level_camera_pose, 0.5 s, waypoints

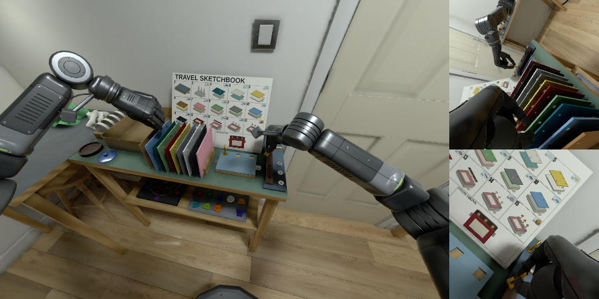R 164 388 423, -3 99 16, 3 -16 99, 0, tips 15 36 124, 16 54 125, 6 44 70, -10 40 62, -21 39 57. L -233 283 422, 9 90 42, -98 0 21, 1, tips 15 -35 124, 16 -58 126, 6 -43 75, -10 -40 66, -22 -39 60. Base. Head 4 33. Camera 1259, -1 68 73, 100 1 0
R541597356497599516503484599000t500500500i500500500m500500500r500500500l500500500 L442571355509590542402500521001t500500500i500500500m500500500r500500500l500500500 B500500500 E500500

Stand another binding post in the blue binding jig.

R519594355484594530462466586000t500503499i500497499m500500499r500501499 Li500499500
